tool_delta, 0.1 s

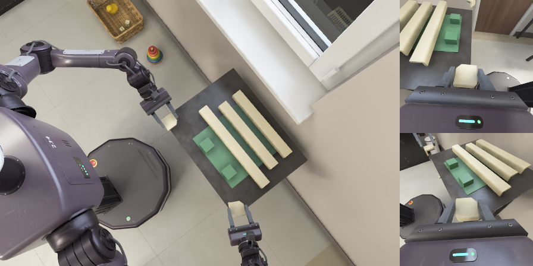R 138 1116 -118, -16 59 80, 98 0 19, 55. L -128 1127 230, 47 62 -63, -80 -1 -60, 55. Base. Camera 1193, 0 99 16, 100 0 0

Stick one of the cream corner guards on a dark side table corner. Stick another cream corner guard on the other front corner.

R494500495505500496486 L494504493500500500486 B500500500
